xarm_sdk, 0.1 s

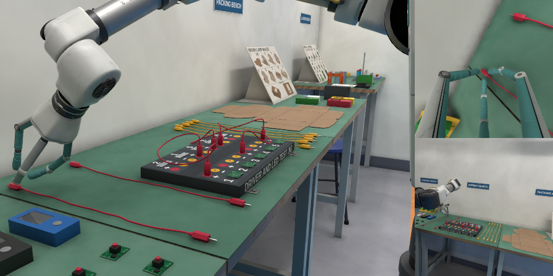R 754 105 838, 69 -2 -72, -72 2 -69, 23, tips 0 -18 200, 15 9 200, -15 9 199. Base. Camera 96 605 1102, 43 -87 -25, -90 -44 1
arm.set_servo_cartesian([753.7, 104.8, 838.2, -136.1, 0.1, -91.6])
arm.set_gripper_position(111)
arm.move_thumb(0.0, -18.0, 199.5)
arm.move_index(15.3, 9.4, 199.8)
arm.move_middle(-15.0, 8.9, 199.5)
base.move(0.0, 0.0, 0.0)

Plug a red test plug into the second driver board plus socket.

arm.set_servo_cartesian([764.9, 107.9, 827.1, -136.1, 0.0, -91.6])
arm.move_thumb(0.0, -17.2, 199.7)
arm.move_index(15.4, 9.3, 199.7)
arm.move_middle(-14.9, 8.7, 199.4)
